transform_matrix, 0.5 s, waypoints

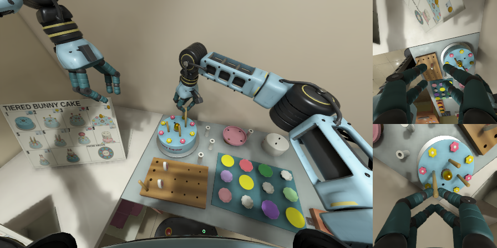R 559 5 213, 14 14 -98, -50 86 5, 3, tips 19 -8 129, 19 11 130, -19 5 130, -19 -5 130. L 443 233 362, -8 -16 -98, 89 -46 0, 29, tips 19 23 131, 19 -22 131, -19 -22 131, -19 23 131. Base. Camera 132 0 579, 66 -1 -75, -1 -100 0
right matrix: -0.854 -0.501 0.143 0.559 -0.484 0.864 0.138 0.005 -0.193 0.048 -0.980 0.213; gripper: 0.003; thumb: 0.019 -0.008 0.129; index: 0.019 0.011 0.130; middle: -0.019 0.005 0.130; ring: -0.019 -0.005 0.130
left matrix: 0.448 0.890 -0.085 0.443 0.876 -0.456 -0.160 0.233 -0.181 -0.003 -0.984 0.362; gripper: 0.029; thumb: 0.019 0.023 0.131; index: 0.019 -0.022 0.131; middle: -0.019 -0.022 0.131; ring: -0.019 0.023 0.131
base: 0.000 0.000 0.000

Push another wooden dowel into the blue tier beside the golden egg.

right matrix: -0.857 -0.495 0.144 0.559 -0.478 0.868 0.136 0.006 -0.193 0.048 -0.980 0.225; gripper: 0.012; thumb: 0.019 -0.013 0.130; index: 0.019 0.016 0.131; middle: -0.019 0.009 0.130; ring: -0.019 -0.010 0.130
left matrix: 0.448 0.890 -0.085 0.444 0.876 -0.456 -0.159 0.233 -0.181 -0.003 -0.984 0.362; index: 0.019 -0.023 0.132; middle: -0.019 -0.023 0.132
